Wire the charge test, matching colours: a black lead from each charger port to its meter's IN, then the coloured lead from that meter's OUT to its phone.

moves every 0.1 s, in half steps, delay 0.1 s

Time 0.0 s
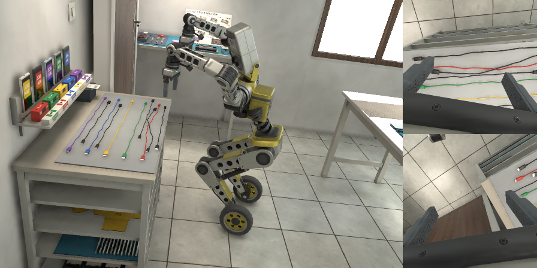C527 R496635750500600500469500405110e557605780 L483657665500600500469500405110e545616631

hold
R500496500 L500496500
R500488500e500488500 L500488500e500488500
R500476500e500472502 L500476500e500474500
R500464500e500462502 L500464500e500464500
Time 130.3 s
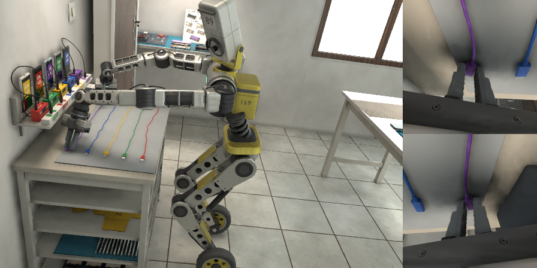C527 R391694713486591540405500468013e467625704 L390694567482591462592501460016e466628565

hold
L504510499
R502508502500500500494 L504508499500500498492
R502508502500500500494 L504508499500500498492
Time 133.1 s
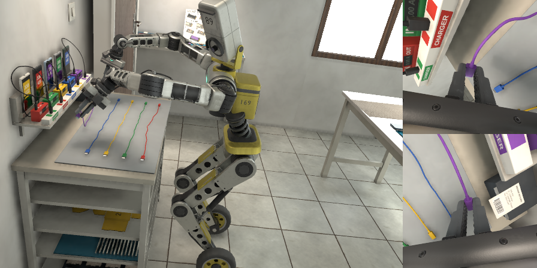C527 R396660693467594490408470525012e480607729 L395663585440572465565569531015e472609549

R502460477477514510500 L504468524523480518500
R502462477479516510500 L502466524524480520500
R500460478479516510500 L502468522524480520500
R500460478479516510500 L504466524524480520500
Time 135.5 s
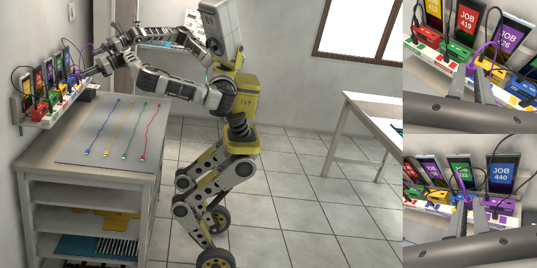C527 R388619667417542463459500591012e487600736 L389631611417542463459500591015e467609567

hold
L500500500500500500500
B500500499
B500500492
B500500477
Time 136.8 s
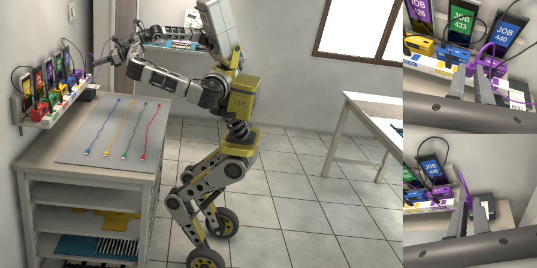C527 R407619717410542490489500599012e523600751 L391631663410542490490500599015e451609597

L500500498 B500500469
R498500498 L499500496 B500500485
R497500496 L497500494
R497500496
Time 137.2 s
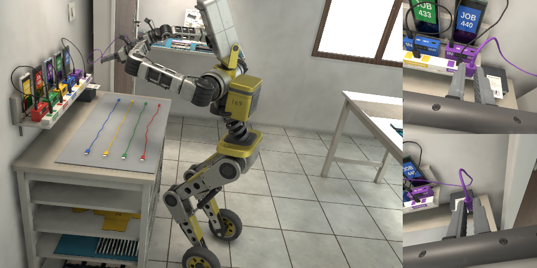C527 R416619731409542499499500600012e535600753 L395631679409542500500500600015e448609607

L500500500
hold
R500500500
hold
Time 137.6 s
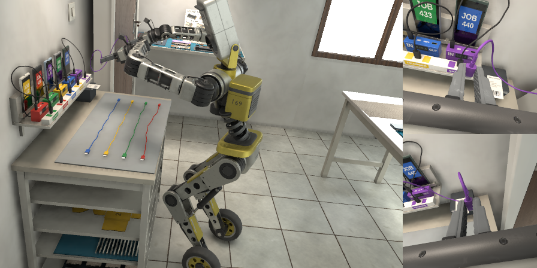C527 R416619730409542499499500600012e535600753 L395631679409542500500500600015e448609607

hold
R490500500 L484500499
R478500500 L463500498
R461500497 L435502497
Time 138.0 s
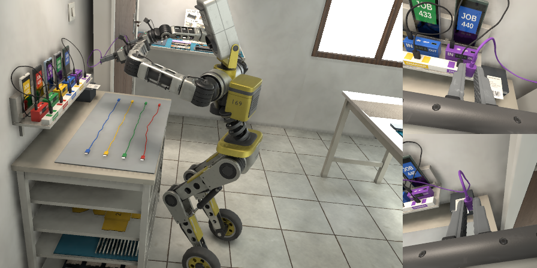C527 R414619730409542499499500600012e532600752 L392631678409542499500500600015e448610607

R449500497 L412500497
R442500496 L402500496
R445500497 L406500496
R457498499 L429500498500500502500
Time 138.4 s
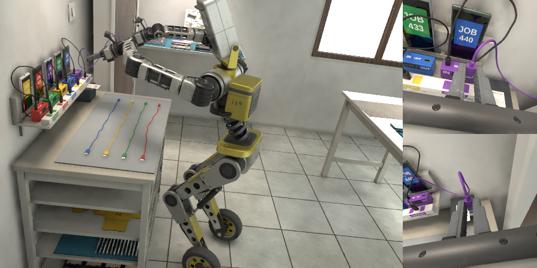C527 R405620730409542499499500600012e525600748 L376631678410543499499500600015e449612610

R473498498 L455498498
R488498500 L480498499
hold
R500500500
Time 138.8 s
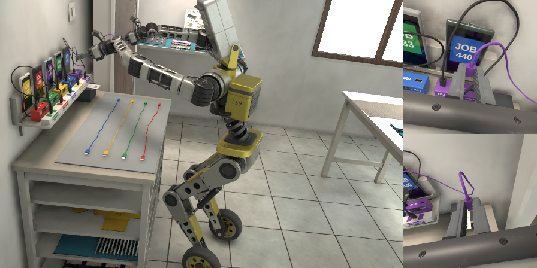C527 R398619729409542499499500600012e519601744 L365631677409542499499500600015e450613615

L500500500
hold
hold
hold
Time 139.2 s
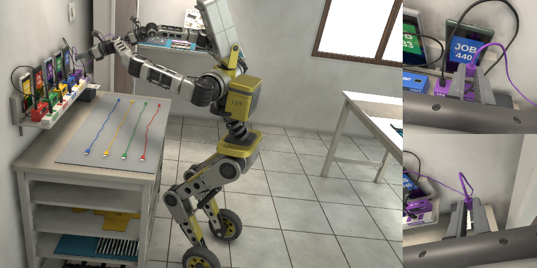C527 R398619729409542499499500600012e519601744 L365631677409542499499500600015e450613615

L500498498500498498500
L499498494
L501498492
L501498492502498500500
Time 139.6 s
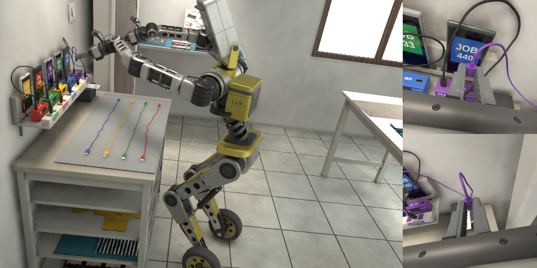C527 R398619729409542499499500600012e519601744 L365631677410543498498500600015e450613615

hold
hold
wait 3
L500502500
hold
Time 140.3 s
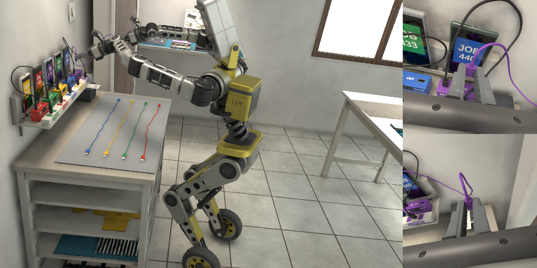C527 R398619729409542499499500600012e519601744 L365631676410543498498500600015e450613614

hold
hold
L501500504
L499500508
L500500510
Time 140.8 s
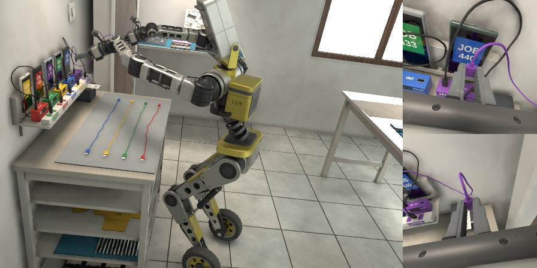C527 R398619729409542499499500600012e519601744 L365631676410543498497500600015e450613615

L499500508
hold
L500500502
hold
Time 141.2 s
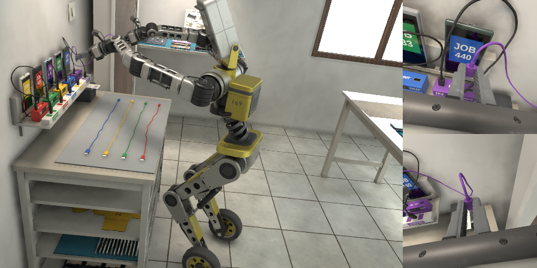C527 R398619729409542499499500600012e519601744 L365631678410543498498500600015e451613617

hold
L499512508
L501524516
L504536522
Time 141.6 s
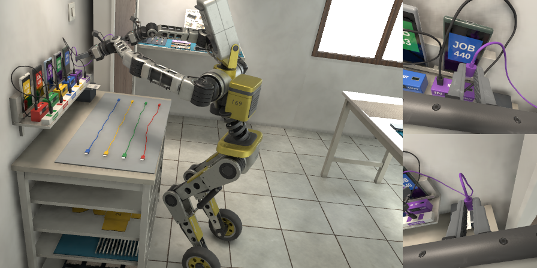C527 R398619729409542499499500600012e519601744 L365633679410543498498500600015e452615619

L504540524
L503534516
L501526506
L500520500
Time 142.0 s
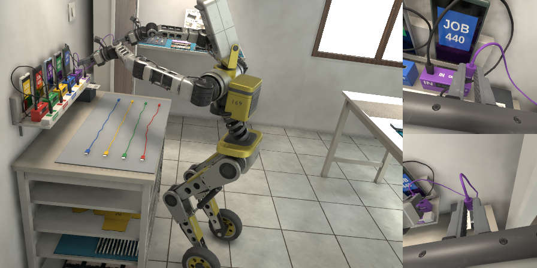C527 R398619729409542499499500600012e519601744 L365640683410543498497500600015e454618623

L498516498
L495510493e497496496
Re500494498 L492504489e497490494
L492502487
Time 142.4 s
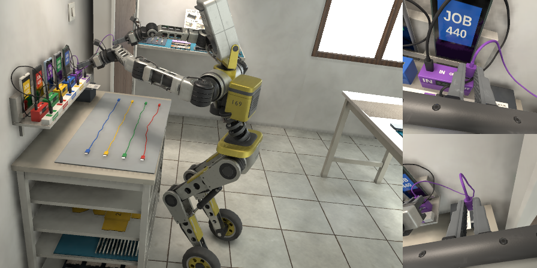C527 R398619729409542499499500600012e519601744 L365643682410543498498500600015e453618622

L489502486
L487502484
hold
L492502491
